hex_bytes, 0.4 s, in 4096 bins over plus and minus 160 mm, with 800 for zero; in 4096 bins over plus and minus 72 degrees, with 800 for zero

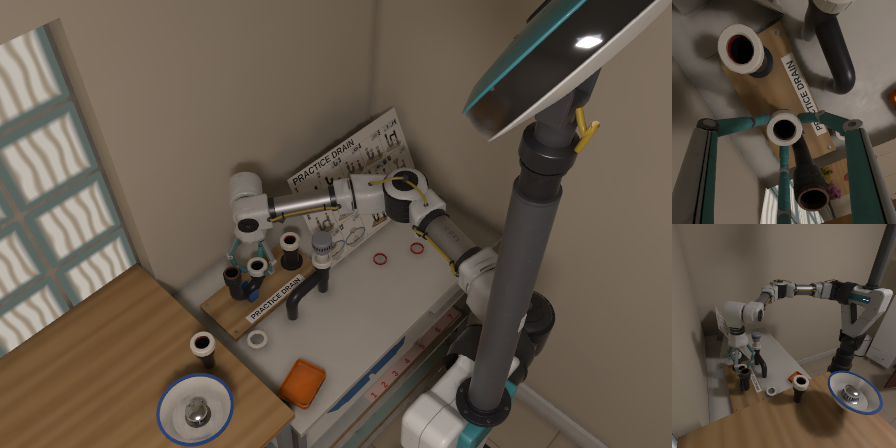R -205 1406 1016, 0 100 0, -18 0 -98, 47, tips 0 -29 198, 26 14 199, -26 15 199. Base. Camera 1522, 0 77 64, 100 0 0

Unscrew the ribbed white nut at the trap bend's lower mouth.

8008067A4800800800B5680065D87CA219318E95DA92C8DB800800800
